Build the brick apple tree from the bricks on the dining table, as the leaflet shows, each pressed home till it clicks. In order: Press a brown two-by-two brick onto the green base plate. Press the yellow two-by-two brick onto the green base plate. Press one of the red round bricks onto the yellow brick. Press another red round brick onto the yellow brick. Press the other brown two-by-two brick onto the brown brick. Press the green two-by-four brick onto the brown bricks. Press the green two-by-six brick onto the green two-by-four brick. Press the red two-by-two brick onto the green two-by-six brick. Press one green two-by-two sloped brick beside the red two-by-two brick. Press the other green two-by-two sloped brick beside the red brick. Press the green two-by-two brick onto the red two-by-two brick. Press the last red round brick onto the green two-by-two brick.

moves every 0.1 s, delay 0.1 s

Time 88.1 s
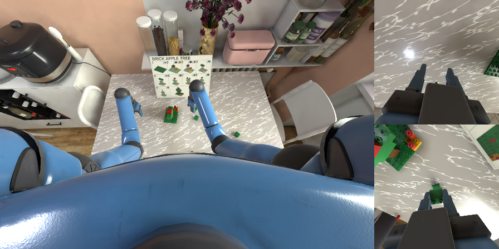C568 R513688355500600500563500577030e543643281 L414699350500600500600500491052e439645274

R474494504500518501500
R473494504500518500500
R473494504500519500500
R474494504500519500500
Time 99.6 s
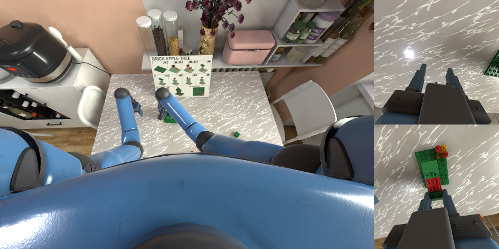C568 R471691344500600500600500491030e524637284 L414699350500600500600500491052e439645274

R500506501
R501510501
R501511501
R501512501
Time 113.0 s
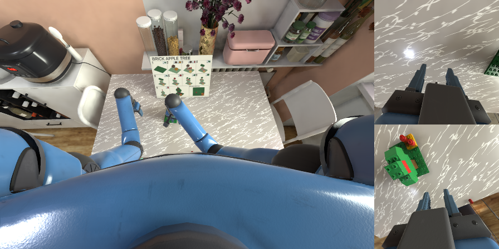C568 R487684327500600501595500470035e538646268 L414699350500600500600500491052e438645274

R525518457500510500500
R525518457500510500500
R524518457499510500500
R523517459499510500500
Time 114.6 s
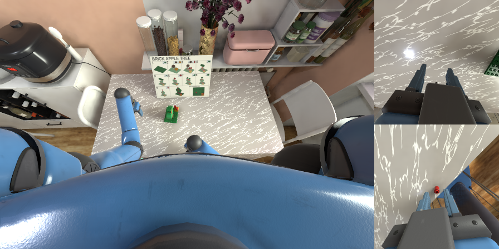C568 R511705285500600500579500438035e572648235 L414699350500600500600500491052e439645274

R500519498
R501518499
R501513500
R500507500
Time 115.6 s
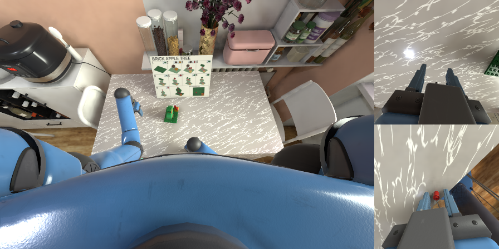C568 R511713285500600500579500438035e573648234 L414699350500600500600500491052e439645274

hold
hold
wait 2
R500499500
R500492500
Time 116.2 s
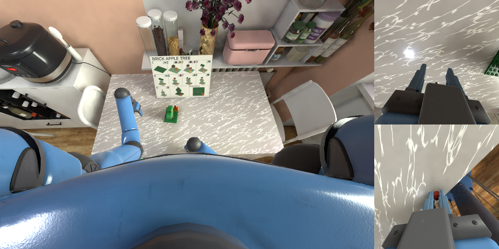C568 R511712285500600500579500438014e573648234 L414699350500600500600500491052e439645274

R499483500
R498476503
R495473509500501500500
R488476521500502500500
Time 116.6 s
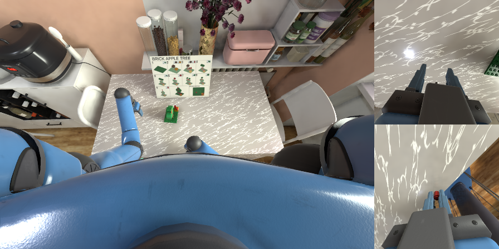C568 R510706285500600500579501438014e572648235 L414699350500600500600500491052e438645274

R481480532500503499500
R477482539500504499500
R476482542500504500500
R476482542500504500500
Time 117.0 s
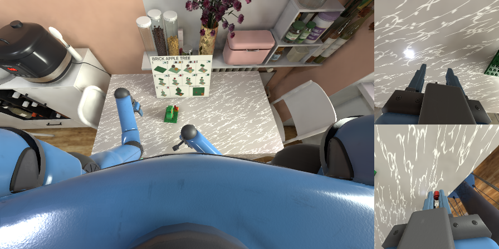C568 R503696298500600500576500435014e560650244 L414699350500600500600500491052e438645274

R477482541500504500500
R477482541500504500500
R476481542500504500500
R476481541501504500500
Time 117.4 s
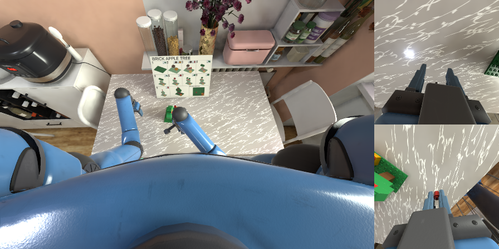C568 R492688317500600499572500430014e545649260 L414699350500600500600500491052e439645274

R476482541501504500500
R476483541501504500500
R477483539500504501500
R481487533500503501500
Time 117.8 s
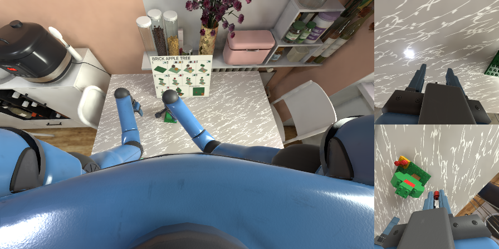C568 R481681335501600500567499426014e531642277 L414699350500600500600500491052e439645274

R485493527501502500500
R489500519501502500500
R493505513
R496507506
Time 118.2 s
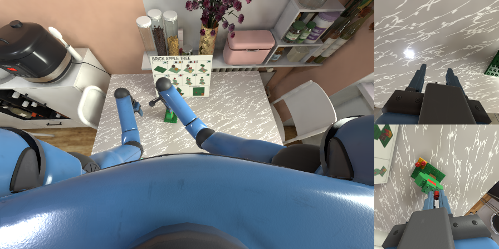C568 R474678348500600500564499423014e524635287 L414699350500600500600500491052e439645274

R498506502
hold
R500501500
hold
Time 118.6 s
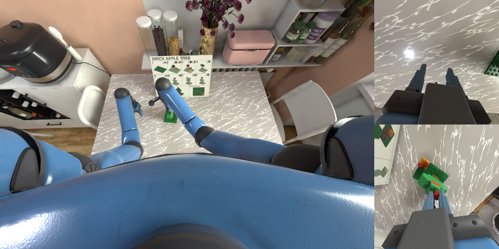C568 R473680350500600500564500423014e523634288 L414699350500600500600500491052e439645274

hold
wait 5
R501501500
R501501501
R501502501
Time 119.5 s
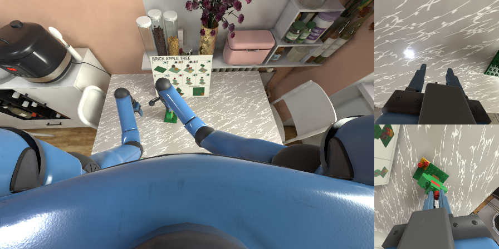C568 R473680350500600500564500423014e523634288 L414699350500600500600500491052e439645274

R501502501
R502502500
R502502500
R501503500
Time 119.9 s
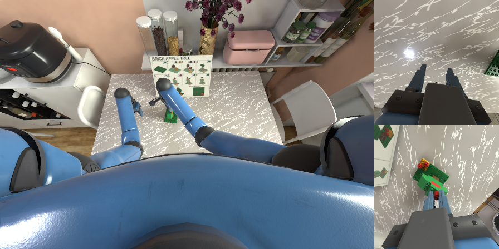C568 R474681350500600500564500423014e523634288 L414699350500600500600500491052e439645274

R500504500
R500504500
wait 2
R501504500
R501505500
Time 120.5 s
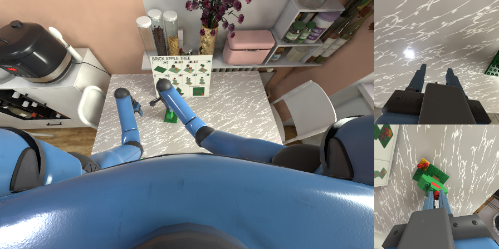C568 R474682350500600500564500423014e523634289 L414699350500600500600500491052e439645274

R501503500
R500500500500500500513
hold
hold
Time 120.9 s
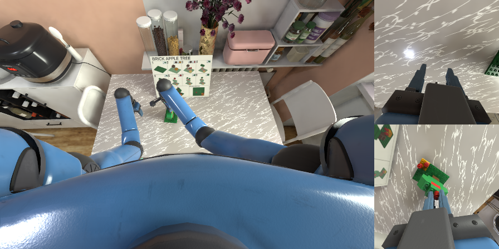C568 R474682350500600500564500423014e524634288 L414699350500600500600500491052e439645274

hold
hold
hold
R500498500
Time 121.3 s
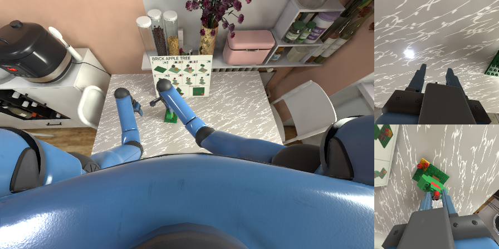C568 R474682350500600500564500423027e524634288 L414699350500600500600500491052e439645274

R501491500
R502484500
R507482500
R515484500500500500540
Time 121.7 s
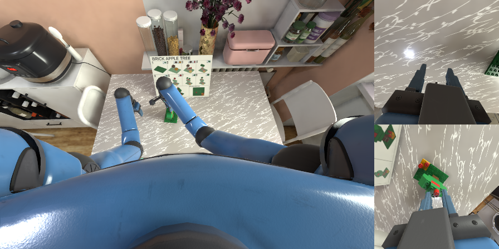C568 R475678350500600501564501423027e524634288 L414699350500600500600500491052e439645274

R528493501500500500540
R538504502499500499540
R543516501499500499540
R543523501500500500536
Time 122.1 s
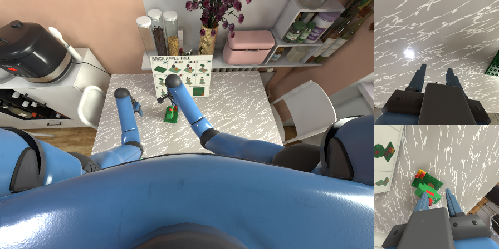C568 R488676351500600500564500423051e529637287 L414699350500600500600500491052e439645274

R543527501
R542527502
R541526501
R540525501
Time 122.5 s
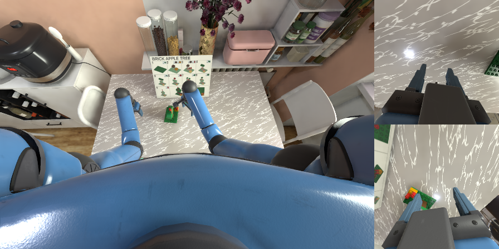C568 R507688351500600500564500423080e540643281 L414699350500600500600500491052e438645274

R535522501
R528518501
R520513501
R512508500
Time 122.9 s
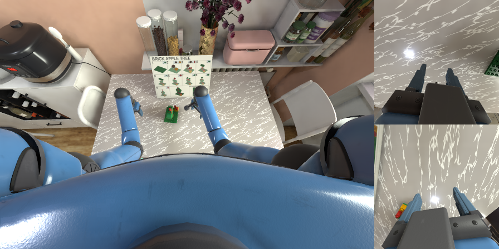C568 R521698352500600500564500423080e546645277 L414699350500600500600500491052e438645274

R506504500
R503501500
hold
hold
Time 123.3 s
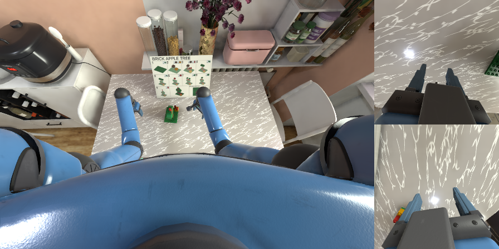C568 R524699352500600500564500423080e547646276 L414699350500600500600500491052e439645274

hold
hold
hold
hold
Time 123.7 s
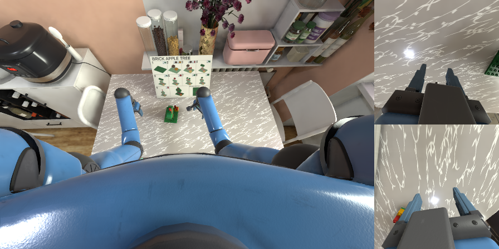C568 R524699352500600500564500423080e547646276 L414699350500600500600500491052e439645274

hold
hold
hold
hold
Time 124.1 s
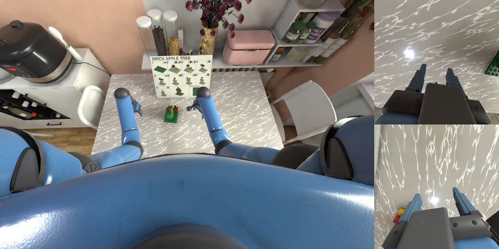C568 R524699352500600500564500423080e547646276 L414699350500600500600500491052e439645274

done
